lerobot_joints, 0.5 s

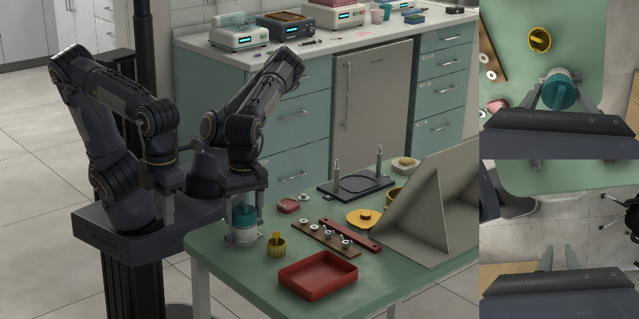R joints 7 6 0 89 -20 83 -83, 408 -347 1029, 0 0 -100, 98 -20 0, 23. L joints -21 49 39 82 -41 79 -135, 409 -97 930, 0 0 -100, -42 -91 0, 69. Torso joints 426. Camera 1432 -1236 1742, -62 68 -40, 74 67 -1
{"right_j1.pos": 7.3, "right_j2.pos": 6.1, "right_j3.pos": 0.4, "right_j4.pos": 88.8, "right_j5.pos": -20.0, "right_j6.pos": 82.7, "right_j7.pos": -83.3, "right_grip.pos": 21, "left_j1.pos": -20.9, "left_j2.pos": 49.5, "left_j3.pos": 38.9, "left_j4.pos": 82.2, "left_j5.pos": -41.5, "left_j6.pos": 78.7, "left_j7.pos": -135.1, "left_grip.pos": 63, "t1.pos": 426.2}

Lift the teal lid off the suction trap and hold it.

{"right_j1.pos": 7.3, "right_j2.pos": 6.1, "right_j3.pos": 0.4, "right_j4.pos": 88.8, "right_j5.pos": -20.0, "right_j6.pos": 82.7, "right_j7.pos": -83.3, "right_grip.pos": 21, "left_j1.pos": -20.7, "left_j2.pos": 49.7, "left_j3.pos": 39.2, "left_j4.pos": 82.1, "left_j5.pos": -41.7, "left_j6.pos": 78.9, "left_j7.pos": -137.3, "left_grip.pos": 43, "t1.pos": 426.2}
